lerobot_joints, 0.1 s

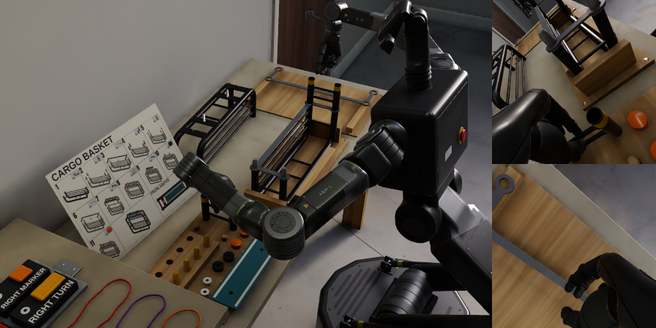R joints 100 57 -85 55 -79 93 -98, 575 -428 102, -9 77 -63, 7 -62 -78, 19, tips 15 30 124, 24 64 126, 6 64 125, -10 41 66, -21 39 59. L joints 52 73 -36 92 112 -84 -72, 448 385 66, -1 0 -100, -11 99 1, 0, tips 15 -35 125, 16 -55 127, 6 -44 74, -10 -41 66, -22 -39 59. Torso joints 152. Base. Camera -332 1403 1180, 45 -66 -60, -83 -56 0
{"right_j1.pos": 99.6, "right_j2.pos": 56.7, "right_j3.pos": -85.2, "right_j4.pos": 55.2, "right_j5.pos": -78.7, "right_j6.pos": 93.1, "right_j7.pos": -97.7, "right_grip.pos": 20, "right_thumb_x.pos": 14.7, "right_thumb_y.pos": 30.0, "right_thumb_z.pos": 124.0, "right_index_x.pos": 23.9, "right_index_y.pos": 64.4, "right_index_z.pos": 125.9, "right_middle_x.pos": 5.9, "right_middle_y.pos": 64.0, "right_middle_z.pos": 124.9, "right_ring_x.pos": -9.7, "right_ring_y.pos": 40.7, "right_ring_z.pos": 66.1, "right_little_x.pos": -21.1, "right_little_y.pos": 39.4, "right_little_z.pos": 59.3, "left_j1.pos": 52.1, "left_j2.pos": 72.7, "left_j3.pos": -35.5, "left_j4.pos": 91.9, "left_j5.pos": 111.9, "left_j6.pos": -84.4, "left_j7.pos": -71.9, "left_grip.pos": 0, "left_thumb_x.pos": 15.2, "left_thumb_y.pos": -34.9, "left_thumb_z.pos": 125.1, "left_index_x.pos": 16.1, "left_index_y.pos": -55.2, "left_index_z.pos": 126.5, "left_middle_x.pos": 5.7, "left_middle_y.pos": -43.9, "left_middle_z.pos": 73.7, "left_ring_x.pos": -9.7, "left_ring_y.pos": -40.5, "left_ring_z.pos": 65.7, "left_little_x.pos": -21.6, "left_little_y.pos": -39.2, "left_little_z.pos": 59.1, "t1.pos": 151.5, "forward.pos": 0.0, "left.pos": 0.0, "turn_left.pos": 0.0}

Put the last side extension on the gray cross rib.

{"right_j1.pos": 99.6, "right_j2.pos": 56.7, "right_j3.pos": -85.2, "right_j4.pos": 55.2, "right_j5.pos": -78.7, "right_j6.pos": 93.1, "right_j7.pos": -97.7, "right_grip.pos": 20, "right_thumb_x.pos": 14.8, "right_thumb_y.pos": 30.5, "right_thumb_z.pos": 124.0, "right_index_x.pos": 24.0, "right_index_y.pos": 64.3, "right_index_z.pos": 125.9, "right_middle_x.pos": 5.9, "right_middle_y.pos": 64.0, "right_middle_z.pos": 124.9, "right_ring_x.pos": -9.8, "right_ring_y.pos": 40.7, "right_ring_z.pos": 66.2, "right_little_x.pos": -21.7, "right_little_y.pos": 39.5, "right_little_z.pos": 58.6, "left_j1.pos": 52.0, "left_j2.pos": 72.7, "left_j3.pos": -35.5, "left_j4.pos": 91.9, "left_j5.pos": 111.8, "left_j6.pos": -84.4, "left_j7.pos": -71.9, "left_grip.pos": 0, "left_thumb_x.pos": 15.7, "left_thumb_y.pos": -42.3, "left_thumb_z.pos": 122.0, "left_index_x.pos": 17.6, "left_index_y.pos": -45.1, "left_index_z.pos": 122.5, "left_middle_x.pos": 6.7, "left_middle_y.pos": -43.9, "left_middle_z.pos": 71.7, "left_ring_x.pos": -9.7, "left_ring_y.pos": -40.5, "left_ring_z.pos": 63.7, "left_little_x.pos": -20.6, "left_little_y.pos": -39.2, "left_little_z.pos": 57.1, "t1.pos": 151.5, "forward.pos": -0.1, "left.pos": 0.1, "turn_left.pos": 0.0}
